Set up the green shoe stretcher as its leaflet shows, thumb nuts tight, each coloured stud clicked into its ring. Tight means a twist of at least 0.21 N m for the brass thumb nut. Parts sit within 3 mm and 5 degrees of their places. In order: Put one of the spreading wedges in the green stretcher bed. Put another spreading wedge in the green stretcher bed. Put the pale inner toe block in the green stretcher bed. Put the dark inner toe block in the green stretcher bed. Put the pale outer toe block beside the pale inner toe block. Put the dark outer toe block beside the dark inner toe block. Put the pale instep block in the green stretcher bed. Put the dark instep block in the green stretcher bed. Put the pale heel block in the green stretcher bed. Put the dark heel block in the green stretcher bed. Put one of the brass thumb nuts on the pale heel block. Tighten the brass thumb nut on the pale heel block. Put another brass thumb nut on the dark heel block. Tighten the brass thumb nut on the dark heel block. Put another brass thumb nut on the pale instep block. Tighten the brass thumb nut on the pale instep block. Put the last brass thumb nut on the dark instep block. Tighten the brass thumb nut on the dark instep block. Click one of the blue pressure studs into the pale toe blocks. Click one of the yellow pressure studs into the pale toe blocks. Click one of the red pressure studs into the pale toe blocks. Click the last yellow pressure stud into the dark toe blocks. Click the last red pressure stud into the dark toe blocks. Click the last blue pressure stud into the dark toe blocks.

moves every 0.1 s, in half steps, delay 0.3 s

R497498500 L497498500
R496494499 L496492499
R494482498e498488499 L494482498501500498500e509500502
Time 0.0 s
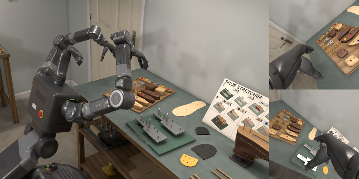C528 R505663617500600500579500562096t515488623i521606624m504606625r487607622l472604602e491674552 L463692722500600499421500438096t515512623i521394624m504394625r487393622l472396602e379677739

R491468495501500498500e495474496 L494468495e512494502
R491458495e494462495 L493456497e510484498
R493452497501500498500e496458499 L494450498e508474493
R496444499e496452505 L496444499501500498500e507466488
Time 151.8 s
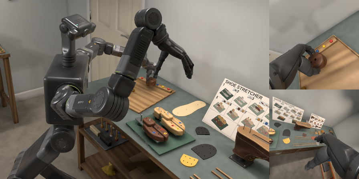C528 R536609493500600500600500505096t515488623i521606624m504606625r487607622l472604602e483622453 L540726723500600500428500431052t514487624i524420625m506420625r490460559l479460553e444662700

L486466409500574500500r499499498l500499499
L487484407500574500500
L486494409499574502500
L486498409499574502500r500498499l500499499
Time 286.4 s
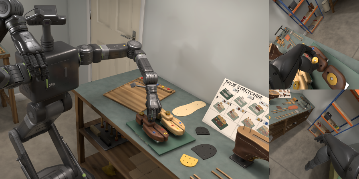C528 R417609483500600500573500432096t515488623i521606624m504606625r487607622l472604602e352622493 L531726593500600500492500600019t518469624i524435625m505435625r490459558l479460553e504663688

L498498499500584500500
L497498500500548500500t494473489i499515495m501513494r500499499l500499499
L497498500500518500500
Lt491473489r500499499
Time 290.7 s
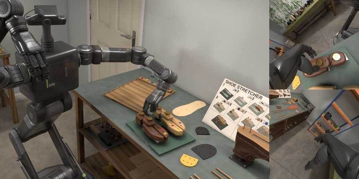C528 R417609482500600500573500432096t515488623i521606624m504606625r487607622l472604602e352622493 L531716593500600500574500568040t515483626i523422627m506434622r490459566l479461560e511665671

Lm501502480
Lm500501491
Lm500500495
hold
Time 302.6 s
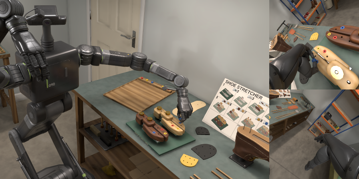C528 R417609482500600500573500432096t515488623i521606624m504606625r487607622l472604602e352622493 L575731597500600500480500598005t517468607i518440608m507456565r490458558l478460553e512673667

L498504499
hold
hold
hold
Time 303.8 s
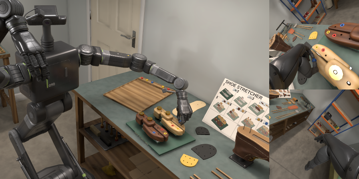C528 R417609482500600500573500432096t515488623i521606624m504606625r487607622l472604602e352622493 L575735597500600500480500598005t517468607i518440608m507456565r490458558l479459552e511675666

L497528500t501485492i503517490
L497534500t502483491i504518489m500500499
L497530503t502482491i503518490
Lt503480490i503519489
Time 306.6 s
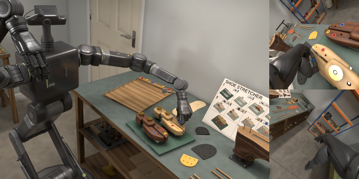C528 R417609482500600500573500432096t515488623i521606624m504606625r487607622l472604602e352622493 L575735597500600500480500598006t519468607i518440609m507455563r490457557l478458551e512674666

Lt499505500i499494500m500501504r500500502l500500502
Lt498502500i499495500m500502507r500500504l500501503
Lm500502508r500501505l501502506
Lm500500506r500501503l501502505
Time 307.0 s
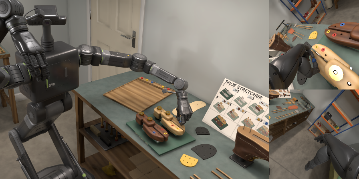C528 R417609482500600500573500432096t515488623i521606624m504606625r487607622l472604602e352622493 L575736597500600500480500598010t519471607i518437608m507455563r490457557l478458551e512674666

Lm500500504r500503504l500500503
Lr500502504l500500502
Ll500500502
hold
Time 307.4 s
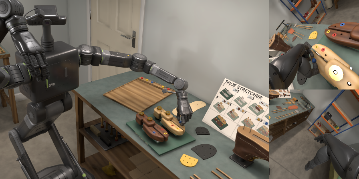C528 R417609482500600500573500432096t515488623i521606624m504606625r487607622l472604602e352622493 L575736597500600500480500598013t517473607i517433608m507457572r490458562l479461557e512674665

hold
L497494500r500500501
hold
L497494503
hold
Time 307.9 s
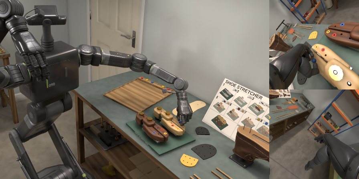C528 R417609482500600500573500432096t515488623i521606624m504606625r487607622l472604602e352622493 L575736597500600500480500598013t517473607i517433608m507457574r490460565l478461559e512674666

hold
hold
L498498499
hold
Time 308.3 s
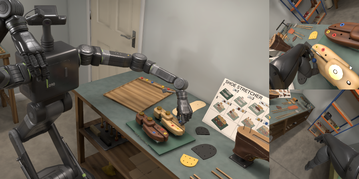C528 R417609482500600500573500432096t515488623i521606624m504606625r487607622l472604602e352622493 L575735597500600500480500598013t517473607i517433608m507457574r490460566l478461559e512674666

L498498499
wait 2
L497498500t500495500i500505500
hold
Li501505500
Li501505500
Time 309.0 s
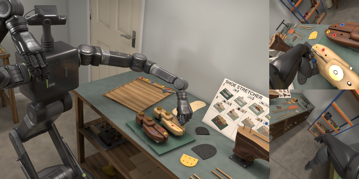C528 R417609482500600500573500432096t515488623i521606624m504606625r487607622l472604602e352622493 L575735597500600500480500598013t517473607i517433608m507457574r490460566l478461559e512674666

Lt500503500i501505500
Li500503500
Lt500499498i500502498r500499499l501500500
Lt501495498i501504497m500500498r500500497l501500498
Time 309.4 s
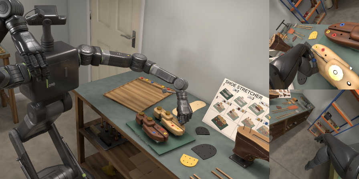C528 R417609482500600500573500432096t515488623i521606624m504606625r487607622l472604602e352622493 L575735597500600500480500598005t517468607i518439608m507457574r490460566l478461559e512674666

Lt501493497i501505496m500500497
Li501506497m500500497r500500497l501500497
L499496502t500496498i501506498m500500497r500500497
L497494500t499498499i500504499m500500497r500500497l501500498
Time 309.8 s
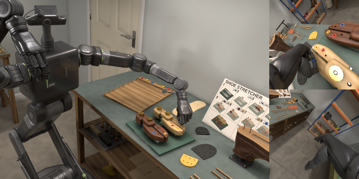C528 R417609482500600500573500432096t515488623i521606624m504606625r487607622l472604602e352622493 L575735597500600500480500598006t518469606i518441608m507457573r490460565l479461559e512674666

L497490500m500500497r500500497l500500498
L497484500m500500497r500499498
L499480502m500499498l500499498
L499478502
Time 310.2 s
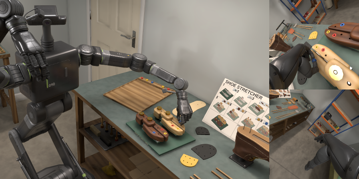C528 R417609482500600500573500432096t515488623i521606624m504606625r487607622l472604602e352622493 L575735597500600500480500598005t518468607i518440608m507457569r490460562l479460556e512674666

L500476500i501505497r500499499
L498474499
L497478500
hold
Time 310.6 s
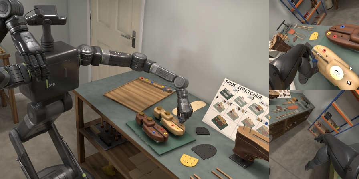C528 R417609482500600500573500432096t515488623i521606624m504606625r487607622l472604602e352622493 L575732597500600500480500598005t518468607i518440609m507456566r490460559l479460553e512673666

hold
hold
L497504500
L496512499
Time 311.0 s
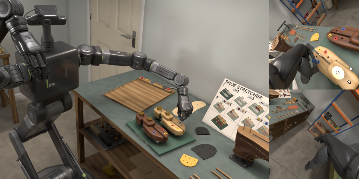C528 R417609482500600500573500432096t515488623i521606624m504606625r487607622l472604602e352622493 L575729597500600500480500598005t518469607i518440608m507456566r490459559l479459553e512672667

L496516499
L497512500
L497508500
L498506499
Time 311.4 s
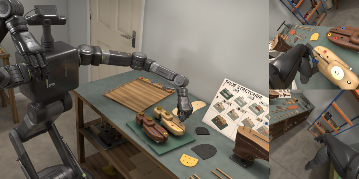C528 R417609482500600500573500432096t515488623i521606624m504606625r487607622l472604602e352622493 L575730597500600500480500598005t518469607i518440608m507456566r490459559l479459553e512672667

L498506499
L500504500
hold
hold
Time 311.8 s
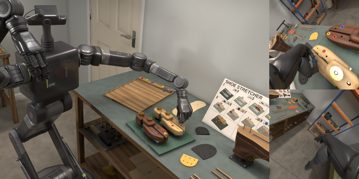C528 R417609482500600500573500432096t515488623i521606624m504606625r487607622l472604602e352622493 L575733597500600500480500598005t518469607i518440608m507456566r490459559l479459553e512673666

hold
L497500500t499495497i501507497
L497504500t500491495i502510495m500500499r500499499
L497506500t500489493i502512493m500500498l500499499
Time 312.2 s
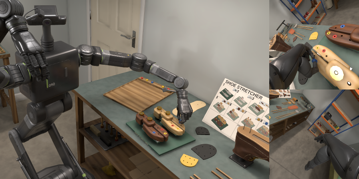C528 R417609482500600500573500432096t515488623i521606624m504606625r487607622l472604602e352622493 L575733597500600500480500598005t518469607i518440608m507456566r490459559l479459553e512674666

L497506500t501490494i503511494m500499498r500499498
L497506500m500499498l500499498
L497508500i502511494r499499498
L496514499t501489494i500512493m500500499
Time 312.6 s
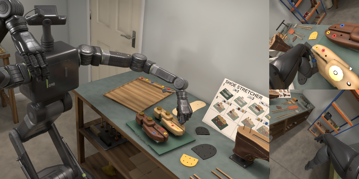C528 R417609482500600500573500432096t515488623i521606624m504606625r487607622l472604602e352622493 L575735597500600500480500598005t517468607i518440608m507456565r490458558l478459552e512674666

L496524499t501487493i500514492
L497532500t502485491i504517490
L497540500t502482490i504518489
Lt503480489i505520488
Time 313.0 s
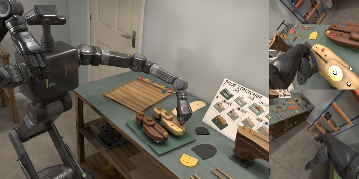C528 R417609483500600500573500432096t515488623i521606624m504606625r487607622l472604602e352622493 L575735597500600499480501598006t517468606i518440608m507455563r490457556l478458551e511675666

L498538499t503478488i505522487
L498536499503502503500i505522487
hold
hold
